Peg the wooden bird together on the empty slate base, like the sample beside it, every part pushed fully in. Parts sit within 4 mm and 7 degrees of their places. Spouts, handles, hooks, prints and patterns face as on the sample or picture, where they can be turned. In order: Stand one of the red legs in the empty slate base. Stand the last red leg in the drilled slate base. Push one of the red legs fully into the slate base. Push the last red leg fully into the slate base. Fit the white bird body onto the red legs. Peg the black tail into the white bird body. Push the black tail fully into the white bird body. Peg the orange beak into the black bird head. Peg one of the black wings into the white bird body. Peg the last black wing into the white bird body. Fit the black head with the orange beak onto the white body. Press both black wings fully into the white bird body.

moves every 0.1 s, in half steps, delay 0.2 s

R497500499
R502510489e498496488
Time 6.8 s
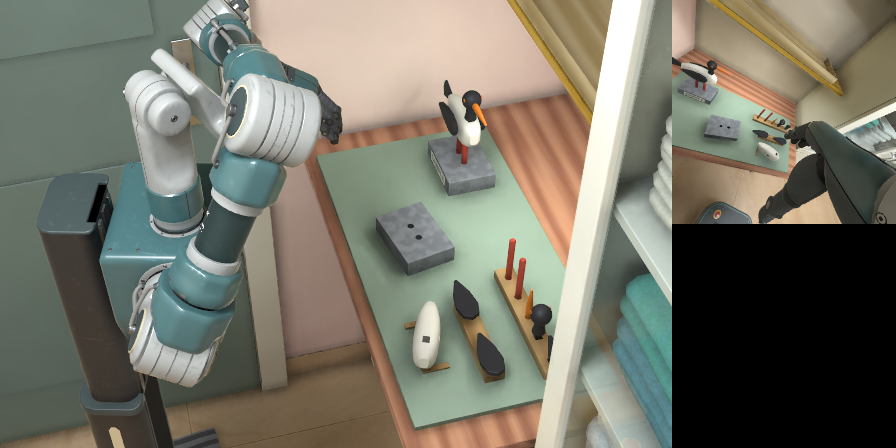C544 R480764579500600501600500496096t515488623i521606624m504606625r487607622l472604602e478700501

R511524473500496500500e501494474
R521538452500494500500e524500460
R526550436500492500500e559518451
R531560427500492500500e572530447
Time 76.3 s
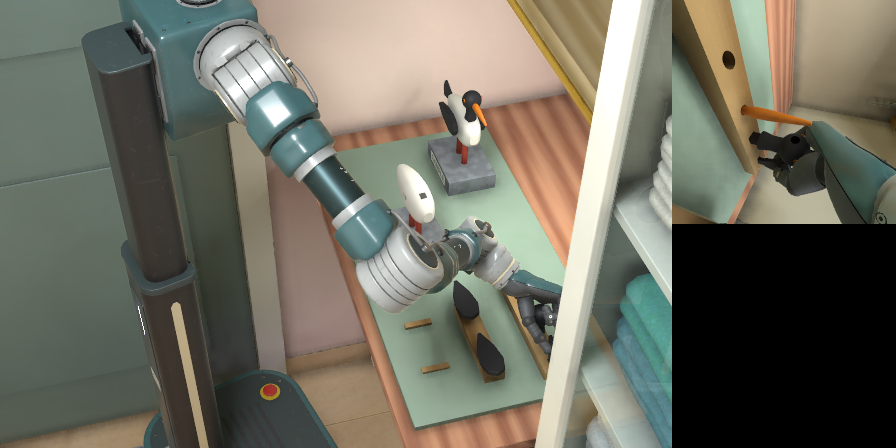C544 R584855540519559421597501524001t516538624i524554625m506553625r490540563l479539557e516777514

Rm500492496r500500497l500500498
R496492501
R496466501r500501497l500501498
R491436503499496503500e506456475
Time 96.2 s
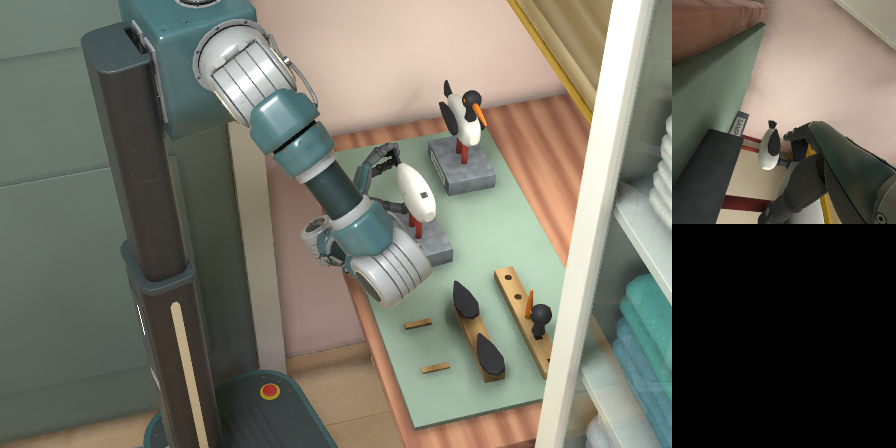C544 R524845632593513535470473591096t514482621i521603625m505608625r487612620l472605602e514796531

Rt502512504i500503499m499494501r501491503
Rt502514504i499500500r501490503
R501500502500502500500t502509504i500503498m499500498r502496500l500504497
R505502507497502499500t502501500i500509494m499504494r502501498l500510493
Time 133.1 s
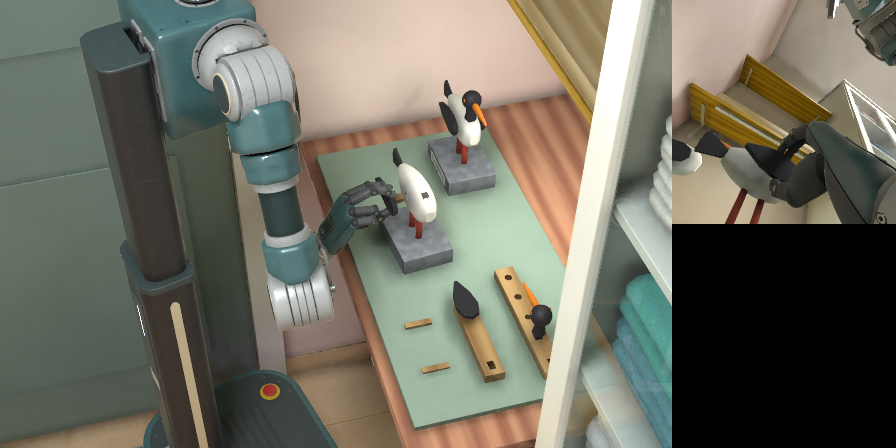C544 R516836611595498532500400495035t515521624i524571625m506571626r490542556l478542551e479812533

R501500504e489502500
R503500503e485504499
R506500504e485504499
R508498504e489502500
R508498506
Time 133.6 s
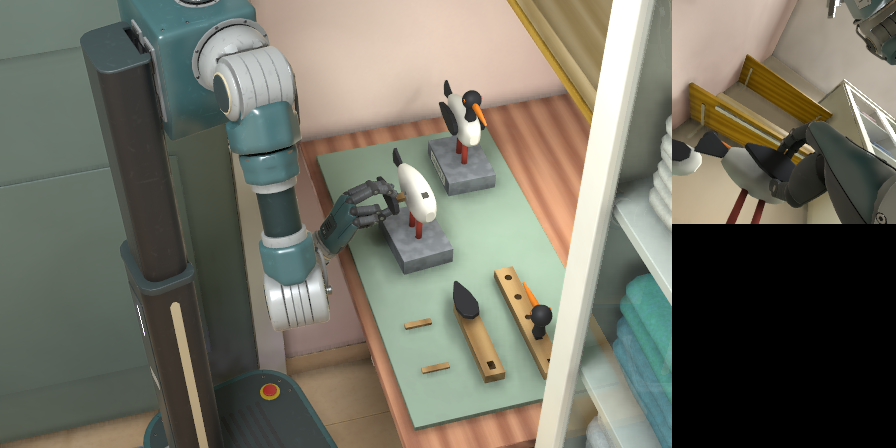C544 R516836611595498532500400495035t515521624i524571625m506571626r490542556l478542551e478812532

R506500504500502500500
R506500504501506502500
R506498504501508502500
R508498504499498503500
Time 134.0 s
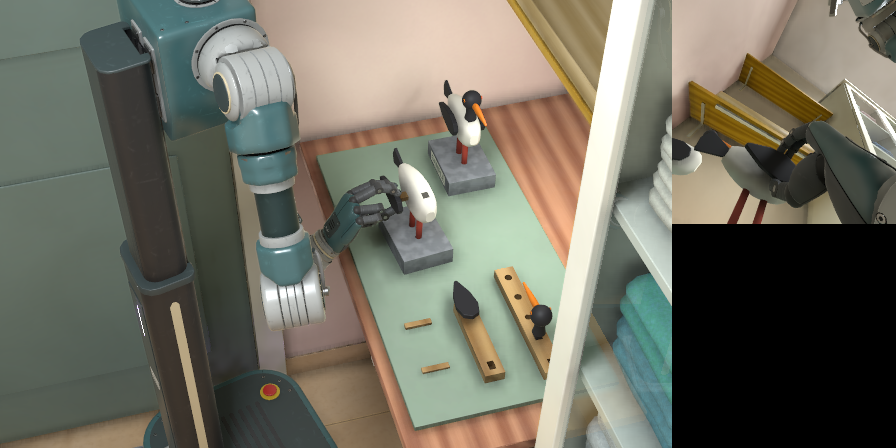C544 R518836611595498531500400495035t514521624i524571625m506571626r490542556l478542551e476813533

R509498501499488503500
R509498501499496503500
R506498506499508503500
R505500507
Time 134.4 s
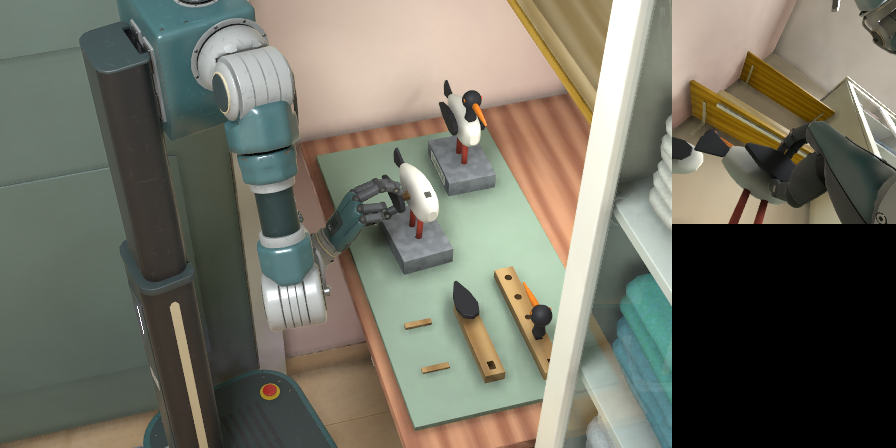C544 R519836612594500533502400495035t514521624i524571625m506571626r490542556l478542551e477812532

R504500505500498500500
R504500501500494500500
hold
hold
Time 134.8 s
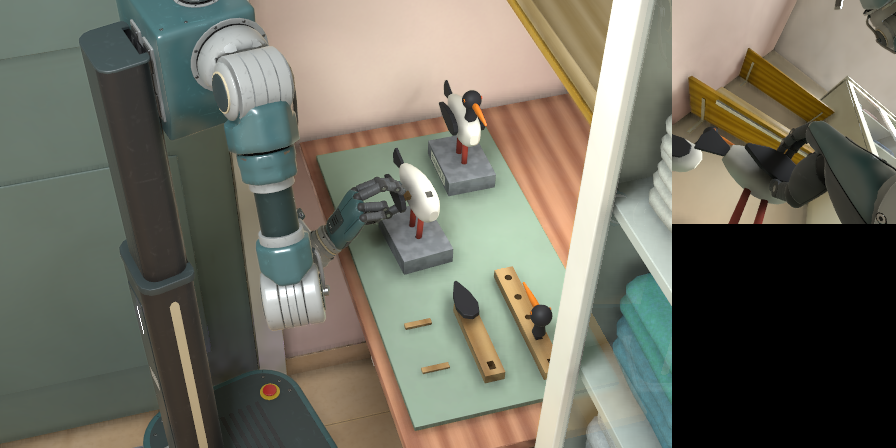C544 R520836612595501531503400495035t514521624i524571625m506571626r490542556l478542551e476813533

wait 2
R501500502t501511499i500495500m500493498
Rt500504500i500498500m500498500
Rt500499500i500501500m500501500
Rm500501500
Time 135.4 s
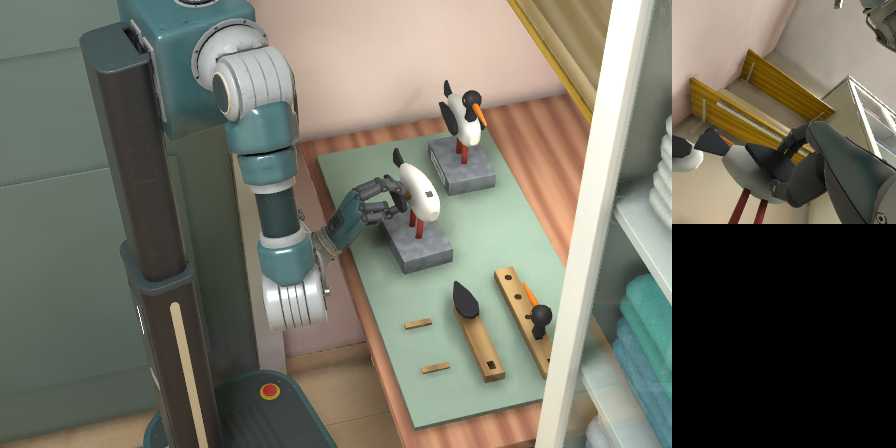C544 R520836612595502531503400496036t514520624i524571625m506571626r490542556l478542551e477812532

Rt500499500i500502500m500502500
Rt500498500i500503500m500503500
Rt500495500i500506500m500507500r500499501l500499501
Rt501494500i500506500m500507500r500497503l500500503
Rt501497500r500499506l500499504
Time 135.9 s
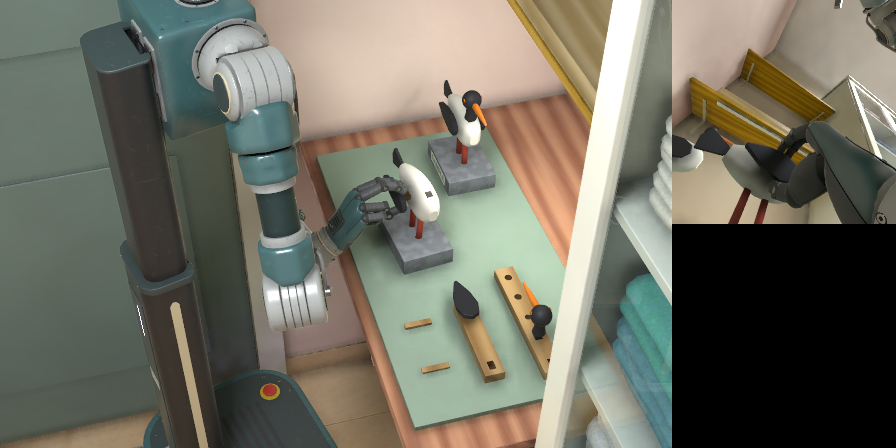C544 R520836612595502531503400496041t514518624i524573625m506574626r490542556l478542551e477812532

Ri500502500m500502499r500499505
Rl501498504
Ri500501500r500500502
Rr500500502l501499503
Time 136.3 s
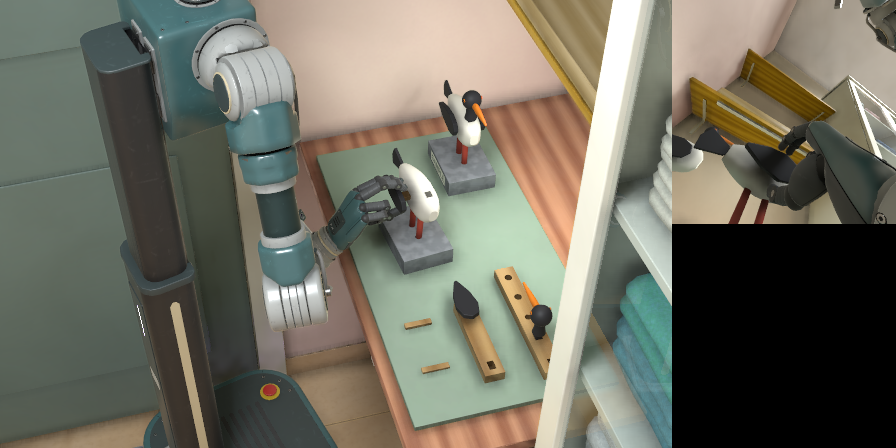C544 R520836612595502531503400496052t515513624i524579625m506580626r490540562l478541555e477812532

Rr500500502
Rr500500502
Rl500500501
R485498495t500499500i500501500m500501500
R460498484499500504500r500500501
R462498465495500517500
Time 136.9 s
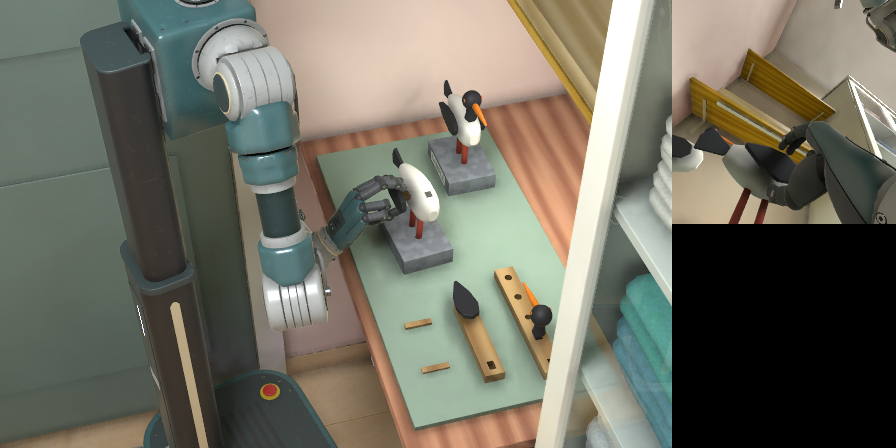C544 R520836612595502531503400496052t515513624i524580625m506581625r490540565l479539559e477812532

R494494447489500534500
R526492436485498546500
R540492435485498552500
R543492436483498555500
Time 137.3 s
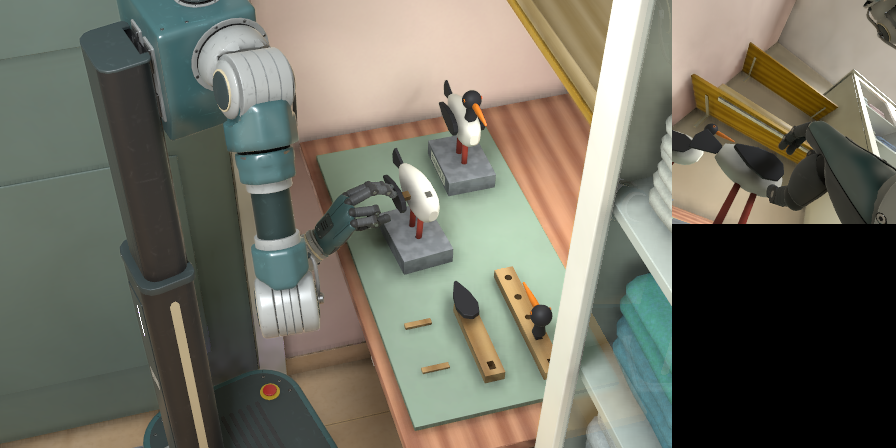C544 R516836606594514531515401499054t515513624i524581625m506581625r490540566l479539560e475808523

R544492438483500553500
R544494440483500553500
R546500443485500552500
R548504445485498552500
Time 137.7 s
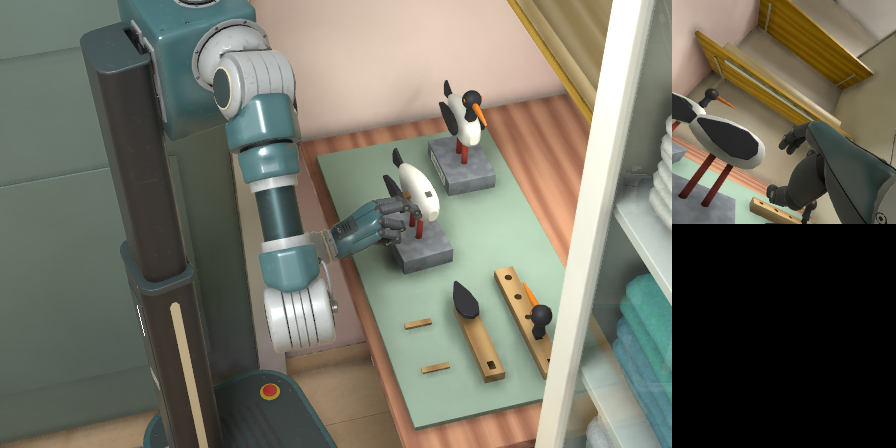C544 R524836592582550528550414510054t515513624i524581625m506582625r490540566l479539560e482791505

R550512450483498553500
R552518456483500553500
R554526460483500553500
R557534463483500553500
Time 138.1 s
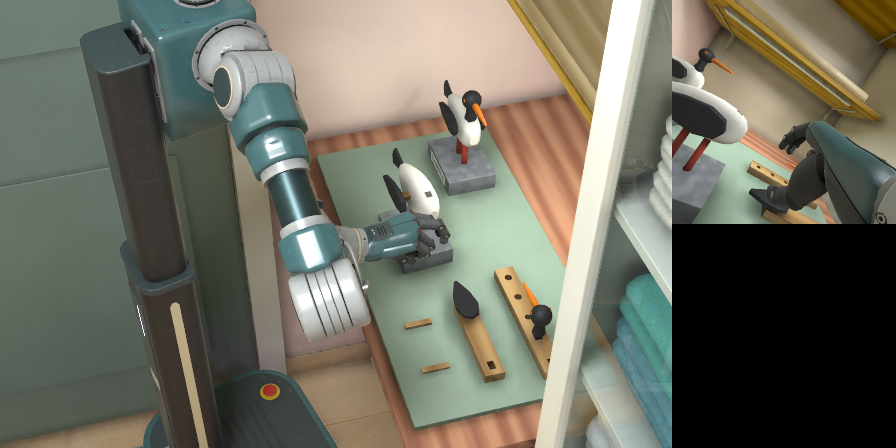C544 R533838580557579521577439519054t515513624i524581625m506582625r490540566l479539560e494771495

R559542468483500555500
R554544479486500550500
R544540486489500540500
R531530493491500529500
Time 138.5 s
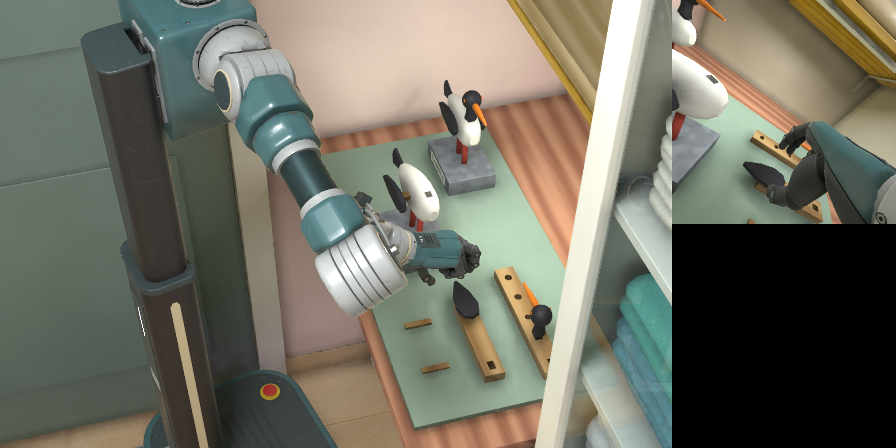C544 R544845572524596511593474525054t515513624i524581625m506582625r490540566l479539560e504756494

R518520498493500517500
R508512499497500510500
hold
R500502500
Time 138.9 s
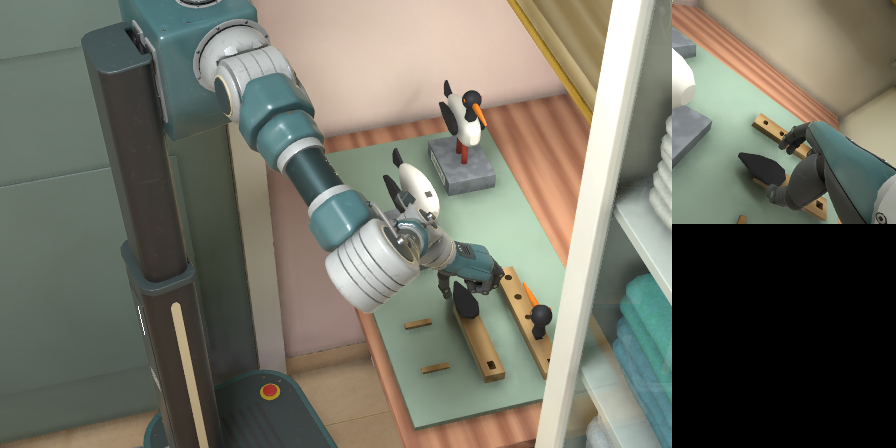C544 R551852569502600504597497526054t515513624i524581625m506582625r490540566l479539560e507756496

R498500501
hold
hold
R498506501
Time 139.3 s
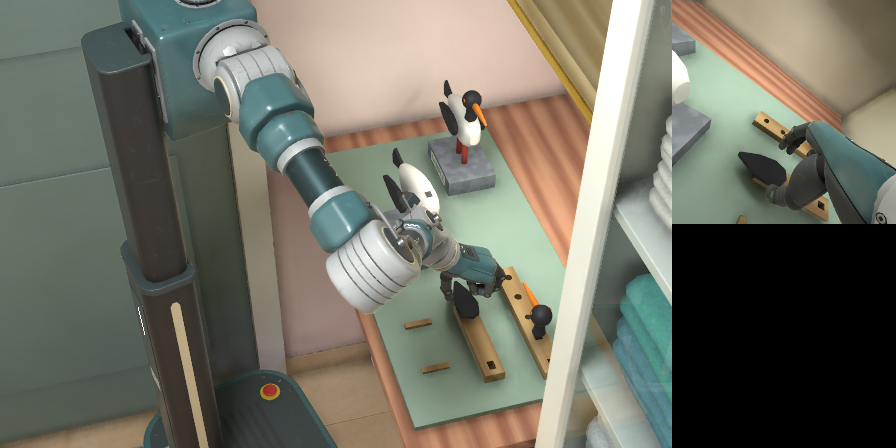C544 R551853569500600504597499526054t515513624i524581625m506582625r490540566l479539560e507757496

R497516499498502501500
R497532499
R498540501
R499538503
R499526503
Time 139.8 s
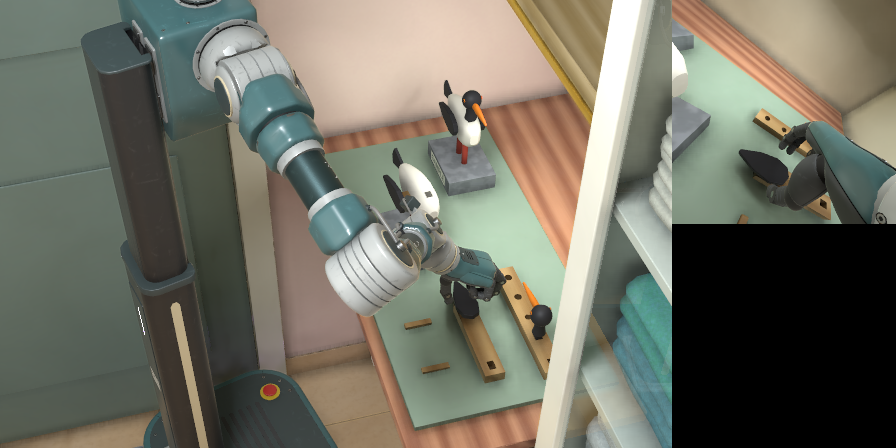C544 R551856569500600504597499525054t515513624i524581625m506582625r490540566l479539560e506760497

hold
R496504501
hold
Rt500505500i500495500m500495500
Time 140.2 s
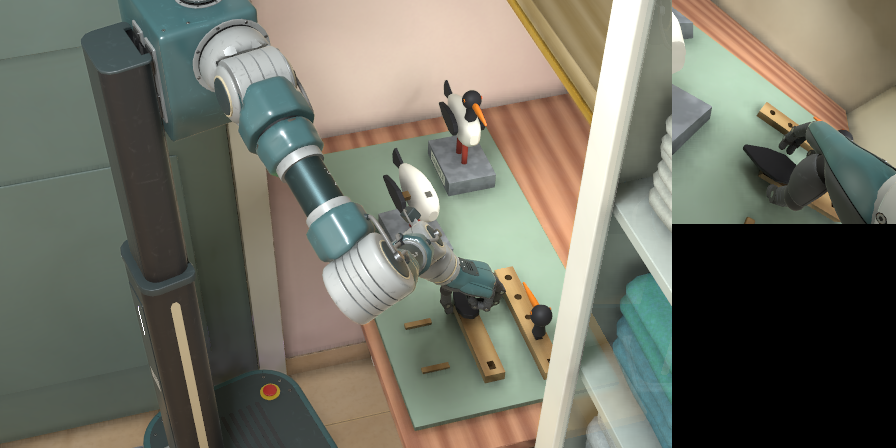C544 R551862569500600503597499525054t515513624i524581625m506582625r490540566l479539560e505765498

R498498501
Rt500505500i500495500m500495500
Rt500504500i500495500m500496500
Rt500504500i500495500m500496500
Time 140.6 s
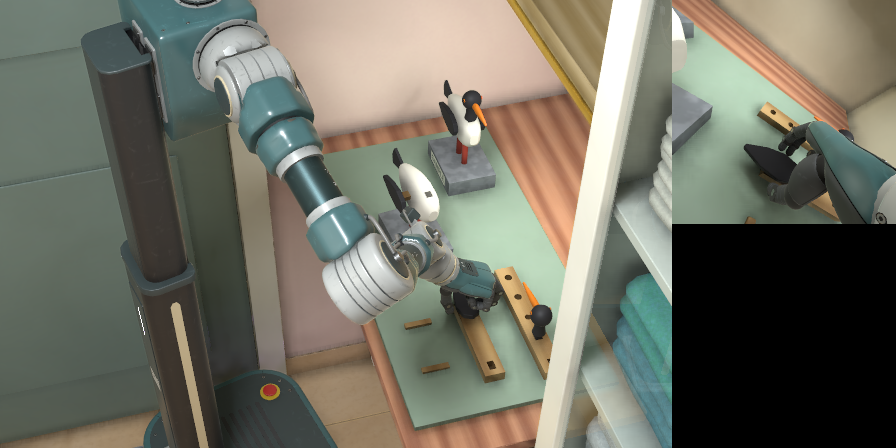C544 R551862569500600503597499525047t515516624i524577625m506578625r490540566l479539560e505765498

Rt500504500i500496500m500496500
Rt500499500i500501500m500496500
Rt500499500i500501500m500496500
Rt500506499i499497500m500499500r500500499
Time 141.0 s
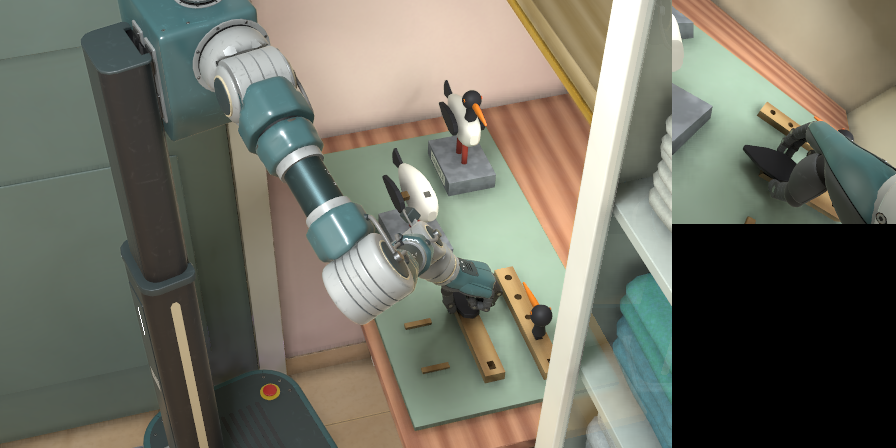C544 R551862569500600503597499525038t515519625i524572625m506573625r490540566l479539560e505765498

Rt501513498i499494499m500498499r500500497l500500498
Rt501510498i500496499m500499499l501500497
Rt501509498i500496499m500496498r500500497
Rt500509498i499495499r500500497l501501497
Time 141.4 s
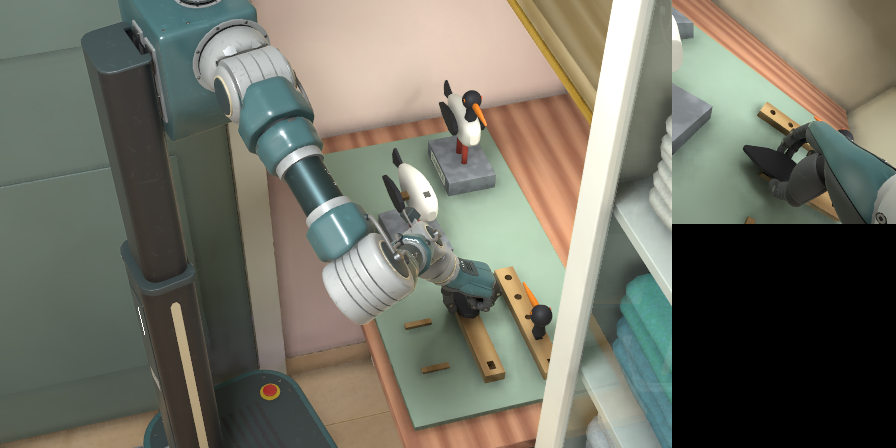C544 R551862569500600503597499525036t515521624i524572625m506572625r490540564l479539558e505765498

Rt500510499i499494499m500495499r500500497
Rr500500497l500500498
Rr500500497l500500498
Rt501511498l500500498
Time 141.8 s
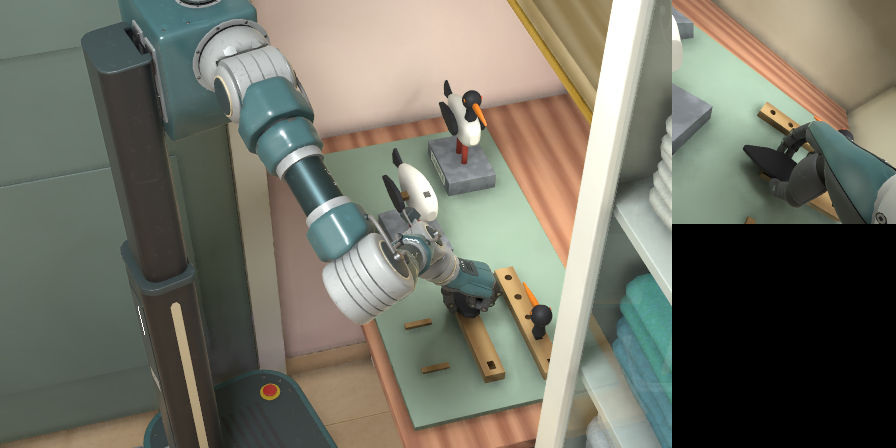C544 R551862569500600503597499525036t515521624i524572625m506572625r490540561l479540555e505765498

R498496501r500501498l500501498
R498478501t501512497m500494498l500501498
R498458501i499494499
R498436501r499501499l500501499
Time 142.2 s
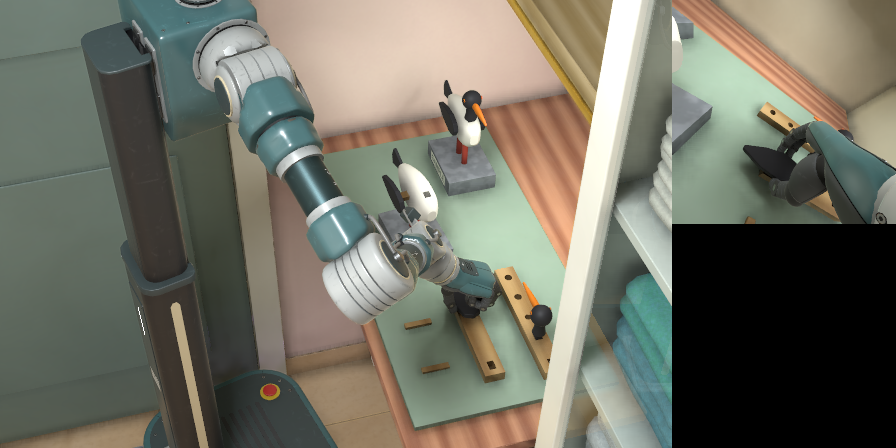C544 R551862569500600503597499525036t515521624i524572625m506572625r490540558l479540552e505765498

R498426501t501512498i499493499
R498432501r500501499
R498452501t501513498r500502499
R498474501
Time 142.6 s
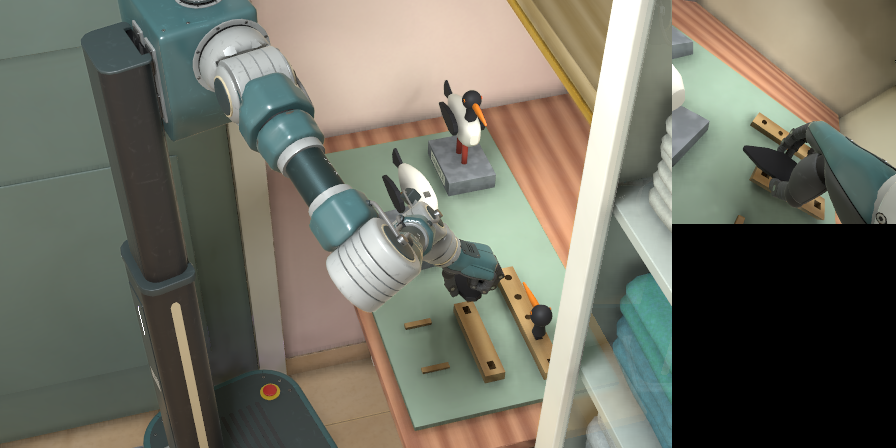C544 R551849569500600504597499525036t515521624i523572625m506572625r490541557l478541551e507756496

hold
Rt502514497
hold
hold
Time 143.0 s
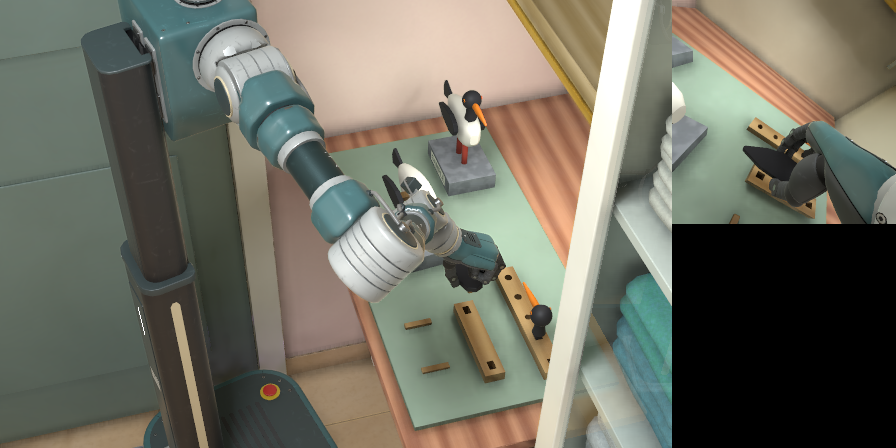C544 R551844569500600503597499525036t515521624i523572625m506572625r490543556l478542551e508750495

hold
R496500495499502498500 B500500503
R494500489499504498500 B500500507
R494498483500504500500 B500500511
R493498479500506500500 B500500514
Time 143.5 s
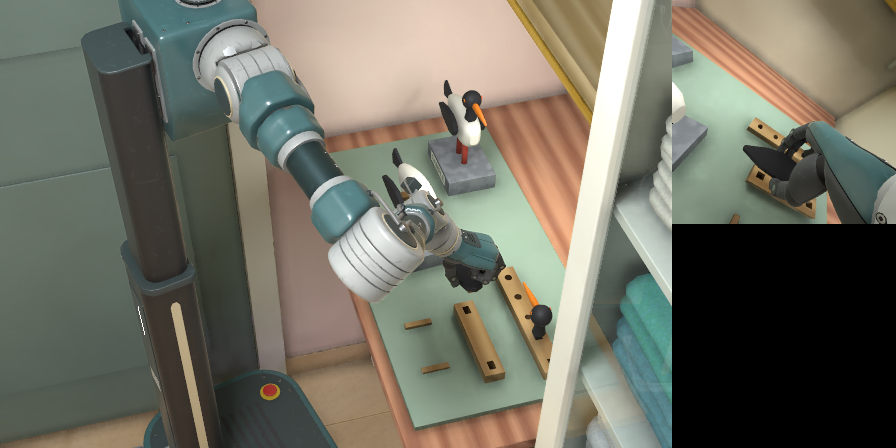C544 R551844569500600503597499524035t515521624i523572625m506572625r490543556l478542551e508750495

R492498473500506500500 B500500517
R489500468498508501500 B499500520
R489500464498508501500 B499500522
R489500464500510500500 B499500523
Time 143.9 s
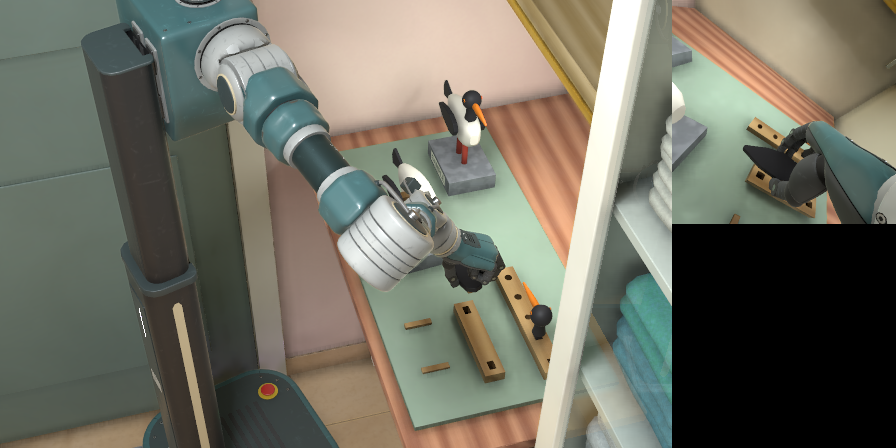C544 R551844569501600504597499524035t515521624i523572625m506572625r490543556l478542551e512746497

R489498464500510500500 B500500523
R488500462500510500500 B500501523
R489500464500510500500 B500501523
R490500465500508500500 B499500522
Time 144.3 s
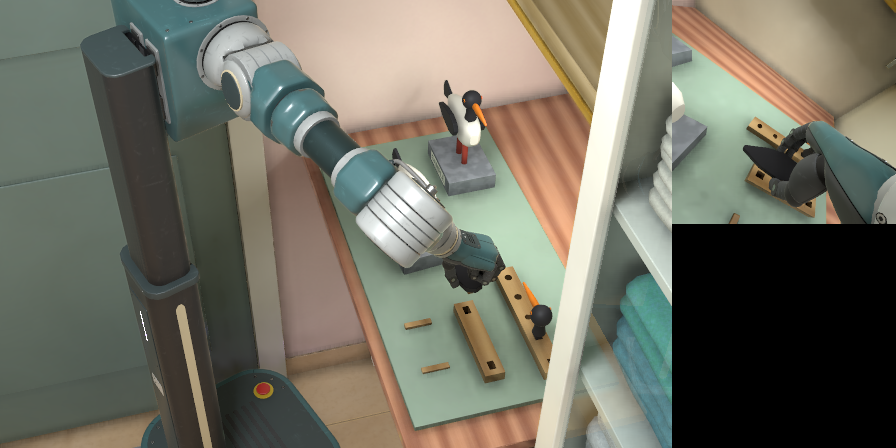C544 R551844569500600503597499524035t515521624i523572625m506572625r490543556l478542551e518739502

R490498467498508501500 B499500521
R491498469498508501500 B499500518
R491498476500506500500t500514497 B500500516
R492498484500504500500 B500500512
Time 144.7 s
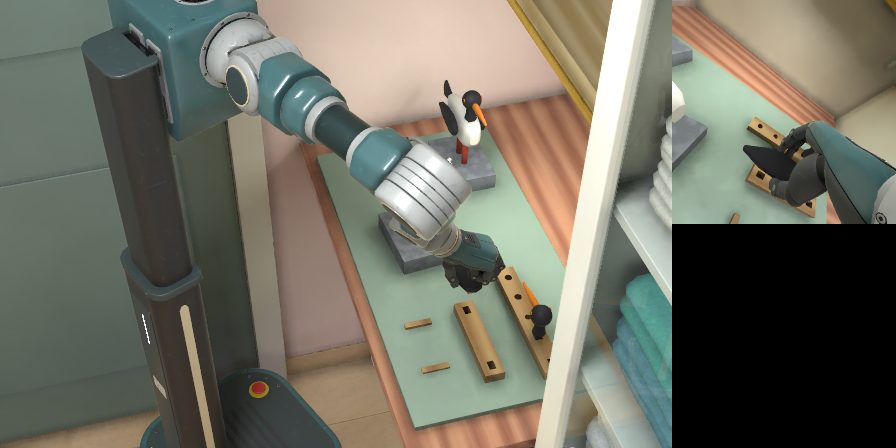C544 R551844569500600503597499525035t515521624i523572625m506572625r490543556l478542551e524734508

R495500487500504500500 B500500509
R497500491 B500500505
hold
hold
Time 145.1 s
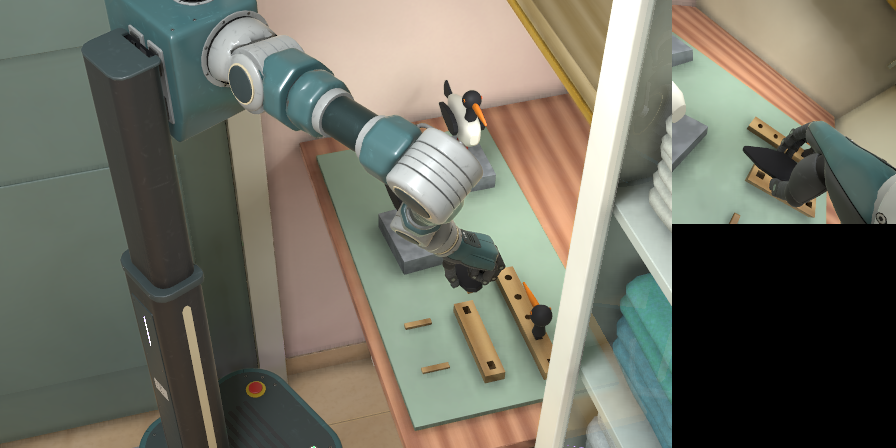C544 R551844569500600503597499525035t515521624i523572625m506572625r490543556l478542551e527731512

hold
R509498520495500515500
R520496539491502529500
R528492556492502537500
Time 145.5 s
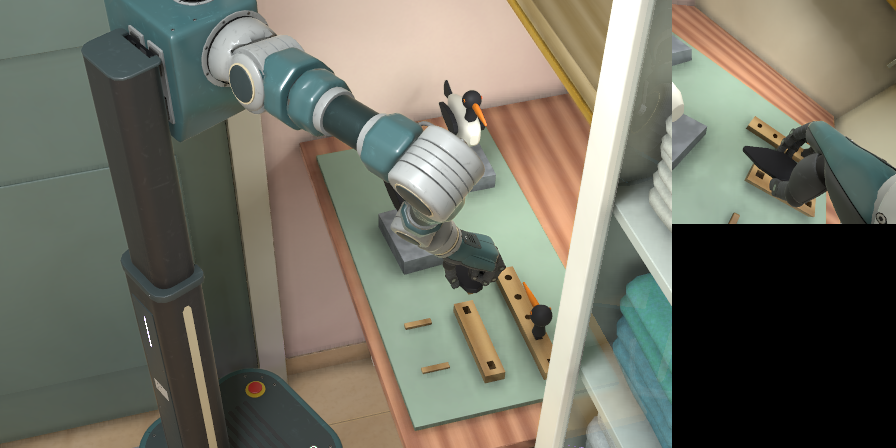C544 R551844569500600503597499524035t514521624i523572625m506572625r490543556l478542551e527730512

R528492556492502537500
R527492556491502539500
R522494560489502546500
R518494568488500551500
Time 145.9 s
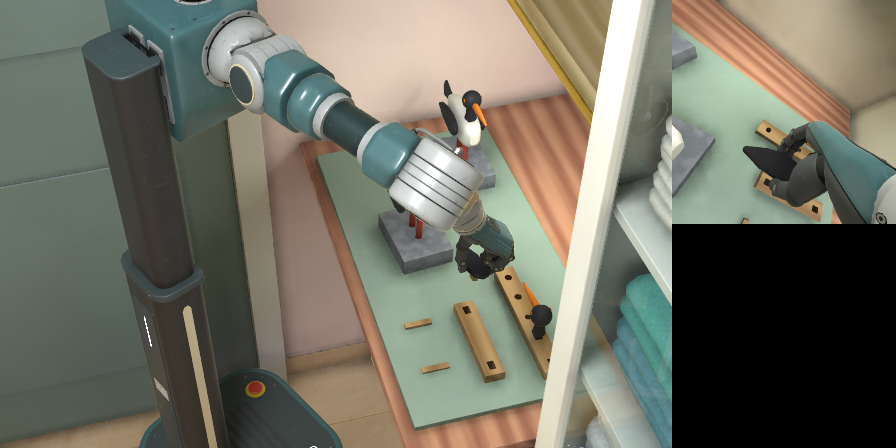C544 R556844577478598497595522522035t514521624i523572625m506572625r490543556l478542551e527737512

R513494572488500555500
R508496571488500555500t502513497m499493498
R503496567487500553500
R497496563487500553500
